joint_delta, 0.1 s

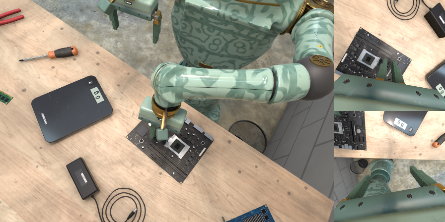R joints 128 56 -77 128 -107 136 -152, 347 -222 207, 0 0 -100, 0 -100 0, 110. L joints 118 -2 -102 75 -115 92 -130, 565 -67 74, 29 -2 -96, 1 -100 3, 13. Torso joints 243. Camera 733 -18 642, -40 -8 -91, -35 93 8

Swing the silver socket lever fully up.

R500499500500500500500500 L515481496474500537566538
